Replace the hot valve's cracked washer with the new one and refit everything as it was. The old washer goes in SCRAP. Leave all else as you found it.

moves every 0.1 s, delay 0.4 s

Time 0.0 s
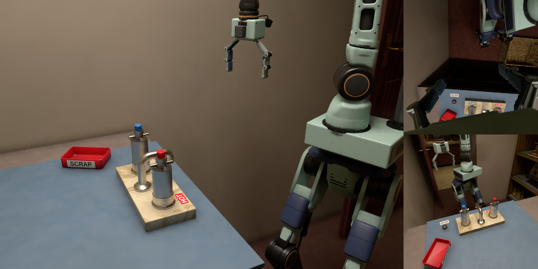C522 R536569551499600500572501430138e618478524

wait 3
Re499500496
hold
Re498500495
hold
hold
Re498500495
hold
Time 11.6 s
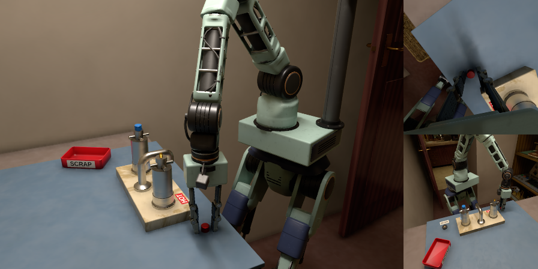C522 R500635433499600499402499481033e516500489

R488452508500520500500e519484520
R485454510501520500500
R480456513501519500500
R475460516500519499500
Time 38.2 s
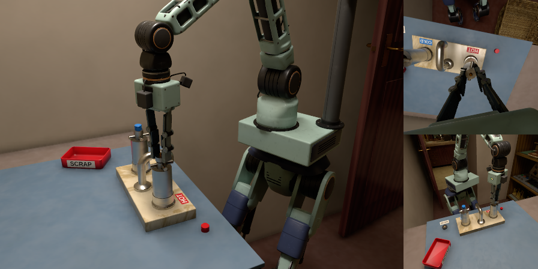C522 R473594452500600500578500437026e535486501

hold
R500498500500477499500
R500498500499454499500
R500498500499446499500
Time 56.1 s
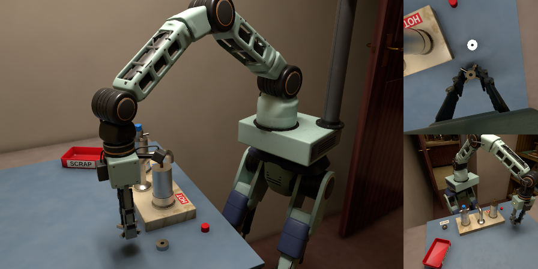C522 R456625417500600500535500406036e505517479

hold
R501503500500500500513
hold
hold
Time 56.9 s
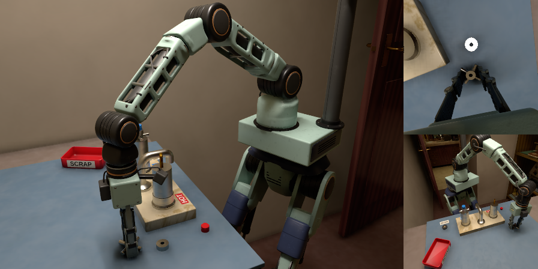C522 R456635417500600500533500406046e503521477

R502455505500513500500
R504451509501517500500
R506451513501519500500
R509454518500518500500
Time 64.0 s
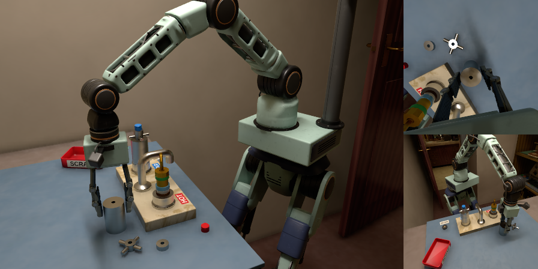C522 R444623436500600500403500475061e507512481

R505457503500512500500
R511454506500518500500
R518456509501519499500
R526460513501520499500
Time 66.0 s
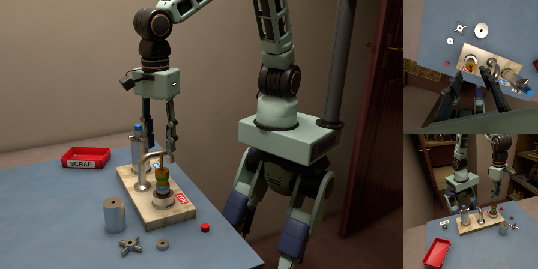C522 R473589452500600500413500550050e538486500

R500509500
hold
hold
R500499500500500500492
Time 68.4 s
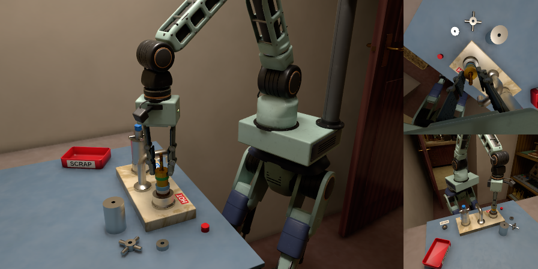C522 R472605452499600500400499501033e532488497

R501500500500448498500
R501500500500447499500
R501500500500447499500
R501500500500448498500
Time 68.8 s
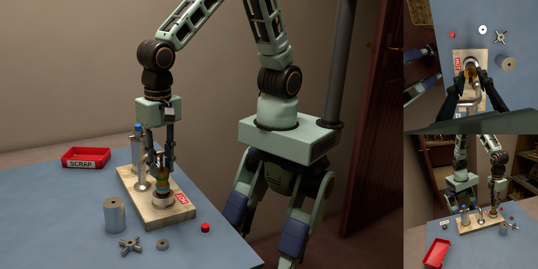C522 R472605452499600500423499437033e529488500

R501500500500448498500
R501500500500448499500
R501500500500448499500
R501500501500448499500
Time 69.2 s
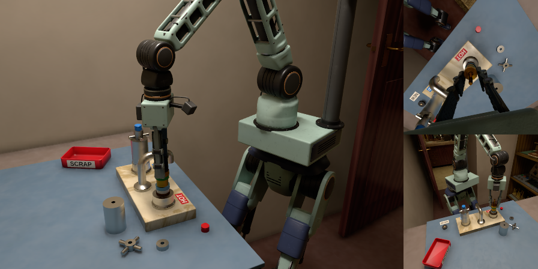C522 R472605452499600500501500400033e527488503

R501500501500448499500e490502510
R501500501500448499500
R501500501500448499500
R500500501500448499500
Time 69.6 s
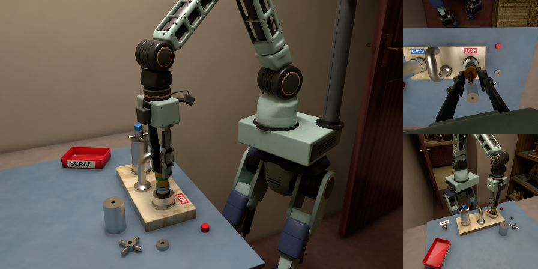C522 R472605452499600500572500431033e524489506

R500500501500448499500
R500500501500447499500
R500500501500448499500
R500500501500448499500
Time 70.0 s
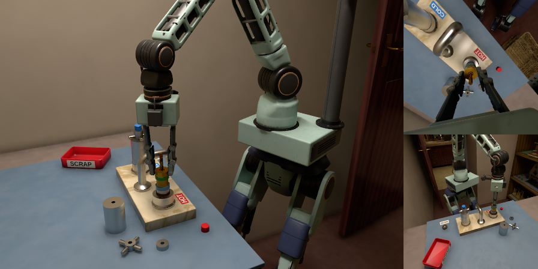C522 R472605452499600500600501503033e521489510

R500500500500448499500
R500500500500448499500
R500500500500447499500
R500500500500448499500e484509513
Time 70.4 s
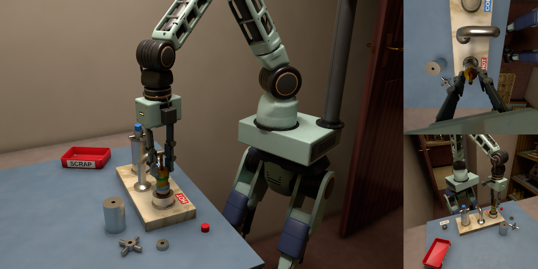C522 R473604452499600500568501573033e518490513

R500500500500448499500
R500499500500448499500
R500499500500451499500
R500499500500470499500
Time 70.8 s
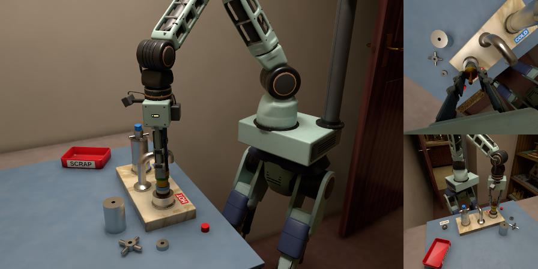C522 R473604452499600500496500600033e514492517

R500499499500489499500
hold
hold
R500499499500500499513
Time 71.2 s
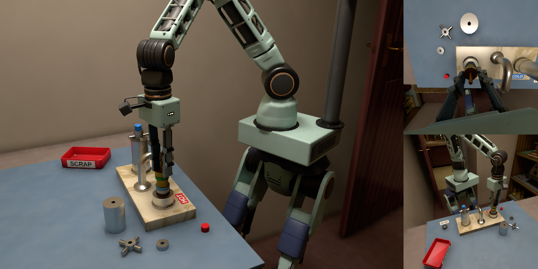C522 R472604452499600500427500569033e507496523

hold
R500500500
hold
R500501501500504500500
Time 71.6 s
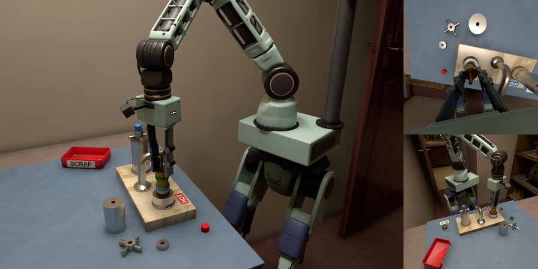C522 R472604452499600500421500561033e506496523

R500500500501524500500
R500500500501544500500
R500500500501553501500
R500500501500554501500
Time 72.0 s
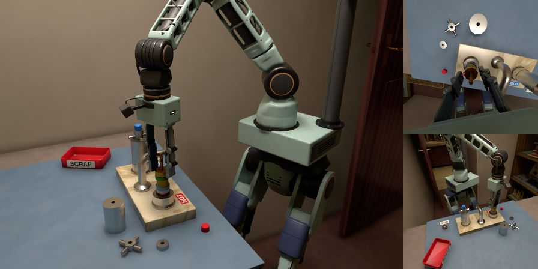C522 R472604452500600500421500561046e506497523

R500500500500555500500
R500500500501555500500
R500500500501555500500
R500500500500554500500
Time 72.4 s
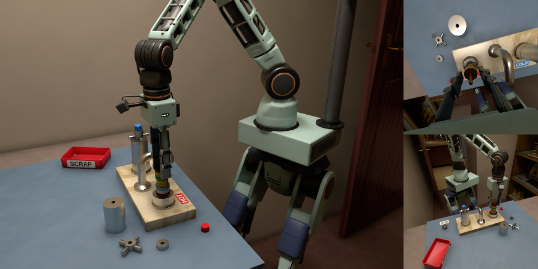C522 R472604452500600500455500589046e510494519

R500500500501554501500
R500500500501555500500
R500500499500555500500
R500500501501554501500
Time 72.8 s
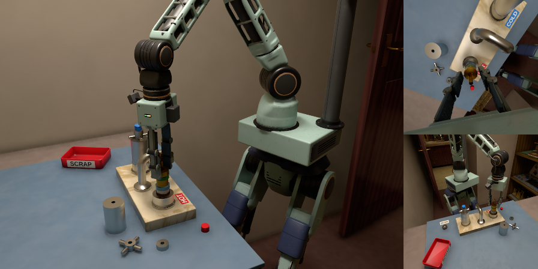C522 R472604452500600500546500589046e516491514

R500500501501555500500
R500500500500555500500
R500500500501555500500
R500500500501555500500e505499494
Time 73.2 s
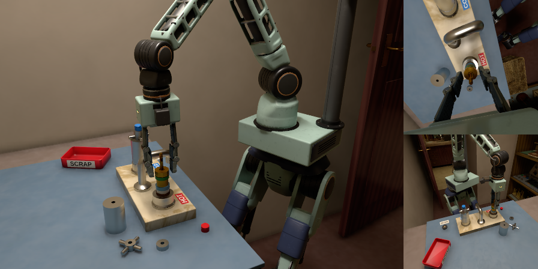C522 R472604452500600500597500526046e520490510

R500500499501555501500
R500500500500555500500
R500500500500554500500
R500500501501555500500
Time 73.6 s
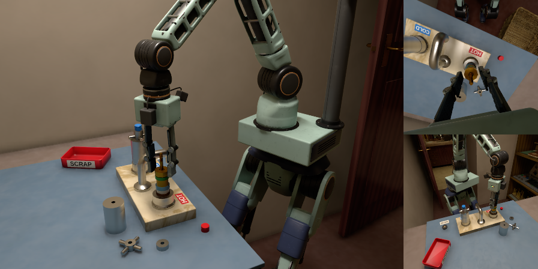C522 R472604452500600500584500445046e523489506

R500500500501555501500
R500500499501555501500
R500500500500555500500
R500500500500554500500
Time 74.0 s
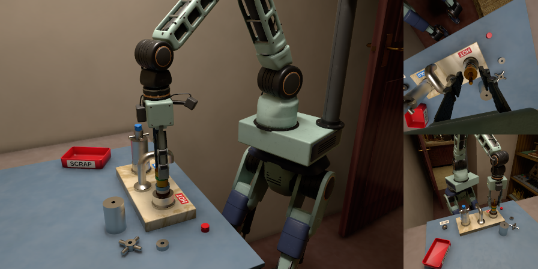C522 R472604452500600500526499403046e526489504

R500500500501555501500
R500500500501554501500e504500495
R500500500500555500500
R500500501500555500500
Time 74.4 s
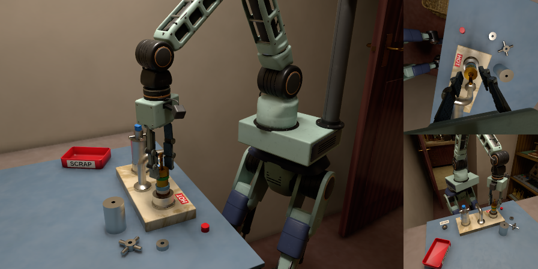C522 R472604452500600500437500422046e529488500

R500500500501555500500
R500500500501552501500
R500500500500541501500
R501500500500528500500
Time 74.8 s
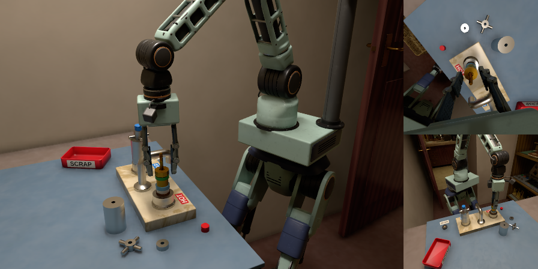C522 R472604452500600500400500494046e531488498

R500501500501522500500e506502491
R500501500501521500500e516506477
R500500500500520500500e525510466
R500499499500513501500e520508474
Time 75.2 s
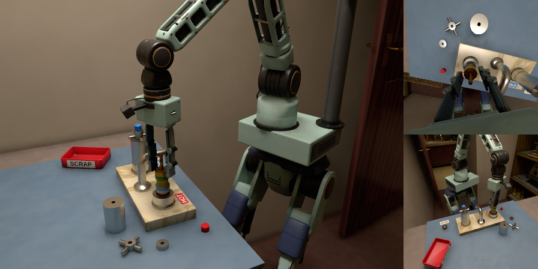C522 R473604452500600500422500563046e534489495

R499499500500505501500
hold
hold
R500500500500500500460
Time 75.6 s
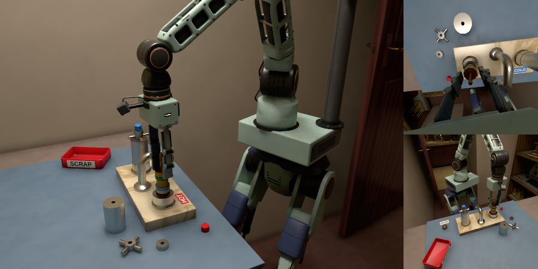C522 R473605452500600500444500583046e541491486

R500500500500500500460
R500500500500500500460
R500500500500500500463
hold
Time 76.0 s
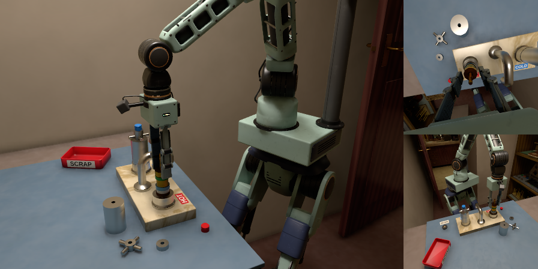C522 R473604452500600500451500587046e543492483

hold
R500500500500498500500
R500500500500481500500
R500500500500459500500
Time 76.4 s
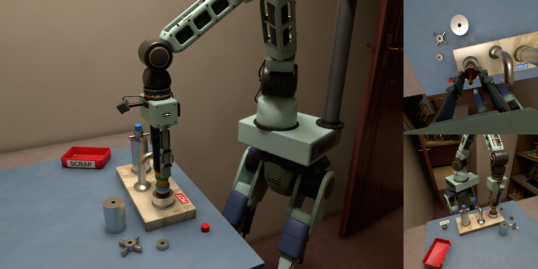C522 R473604452500600500451500587036e543492484

R500500500500448500500
R500500500500446499500
R500500500500446499500
R500500500500445499500
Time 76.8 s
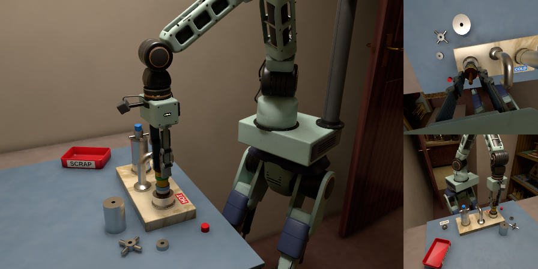C522 R473604452500600500441500581036e542491484

R500500500499445499500
R500499500499446499500
R500499500500446499500
R500499500500445499500
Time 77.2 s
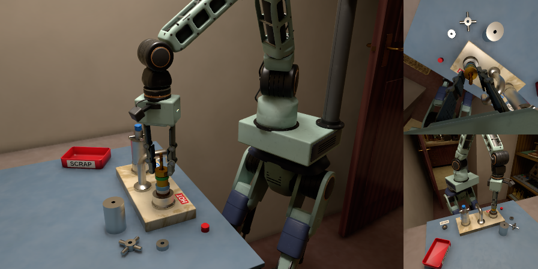C522 R473604452499600500401499513036e539490489

R500499500500444499500
R500499500500445499500
R500499500500446499500
R500499500500445499500
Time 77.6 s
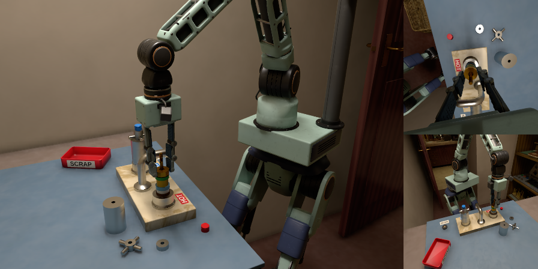C522 R472604452499600500423499436036e536489493

R500499500500445499500
R500499500500446499500
R500499500500446499500
R500499500500445499500
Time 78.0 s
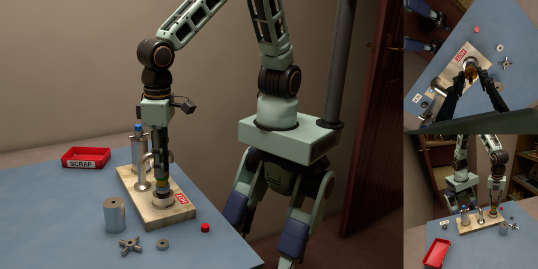C522 R472604452499600500497499400036e533488497

R500499501499444499500
R500499501499445499500
R500498501499445499500
R500498500499445499500
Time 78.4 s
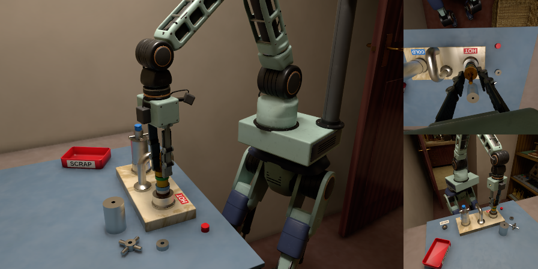C522 R472604452500600500571500430036e530488499

R500498500500445499500
R500498500500445499500
R500498501500445499500
R500498501500445499500
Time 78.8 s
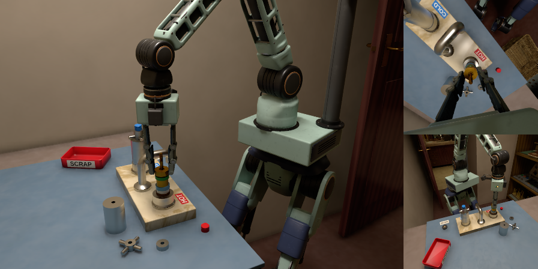C522 R472604452499600500600501507036e527488503

R500498500500445499500
R500498500500445499500
R500498500500445499500
R500498500500447499500
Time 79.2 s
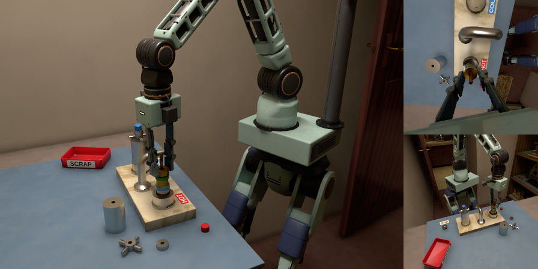C522 R472604452499600500562501579036e525488506

R500498500500456500500
R500498500500468500500
R500497500500476500500
R500498500500478500500
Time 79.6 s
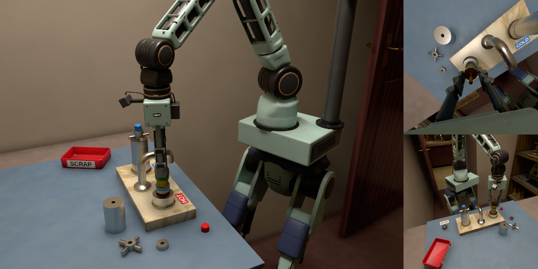C522 R472604452500600500494500600036e521489509

R501498500500479499500e484506517
R500497500500486500500e483507519
hold
hold
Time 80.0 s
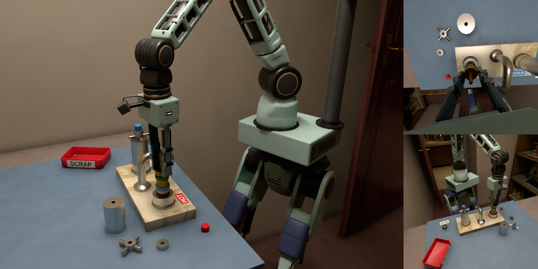C522 R472604452500600500439500579036e519490512

hold
R500497500499500500511
hold
hold
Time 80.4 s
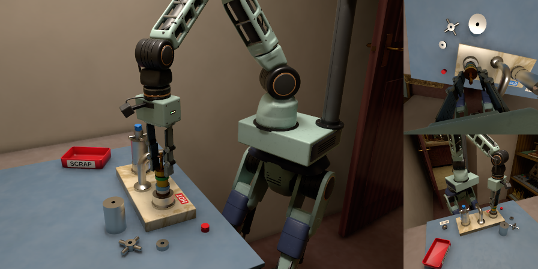C522 R472604452500600501421499561036e514492516

hold
R501501500501511499500
R501501501501533500500
R500501500500549500500
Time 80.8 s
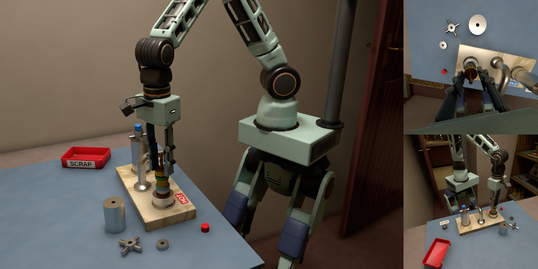C522 R472603452499600500421500561039e514492517

R500500500500554500500
R500500500501555500500
R500500500501555500500
R500500500501555501500
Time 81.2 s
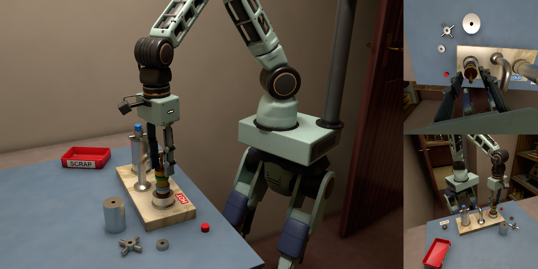C522 R472603452500600500437500578047e515491515

R500500500501554501500
R501501500500554500500
R500500500500555500500
R500500500501555500500
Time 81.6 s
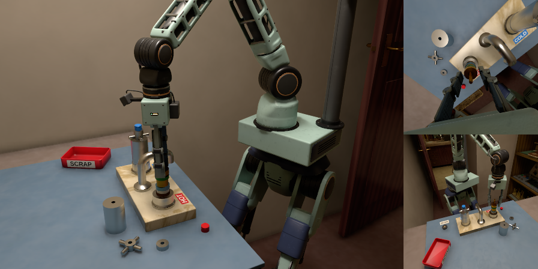C522 R472603452500600500504500600047e519490511

R500500500501555500500
R500501500501555500500
R500500500501555500500
R500500500501555501500
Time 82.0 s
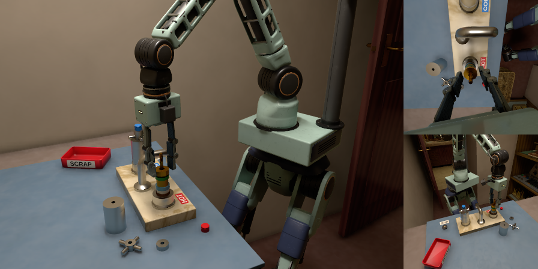C522 R472603452500600500583500556047e523489508

R500500500500555501500
R500500500500554500500
R500500500501554500500
R500500500501555500500
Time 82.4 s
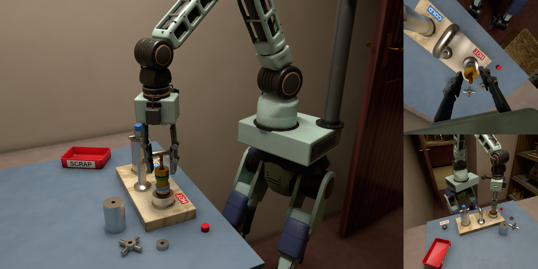C522 R472603452501600500597499476047e526489504

R500500500500555501500
R500500500500555501500
R500500500501555500500
R500501500501555500500
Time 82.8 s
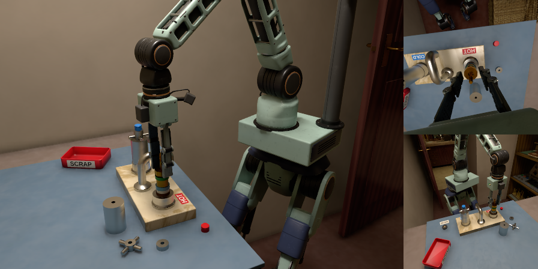C522 R472604452500600500548500412047e529488501

R500501500500554500500
R500500501500555501500
R500500500501555501500
R500500500501554500500
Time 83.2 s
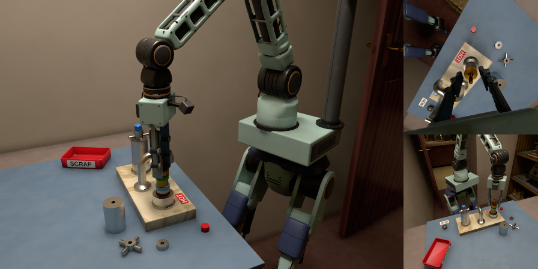C522 R472604452500600500466500406047e531488498

R500500500500555500500
R500500500500555500500
R500500500501555501500e504501494
R500500500501549501500
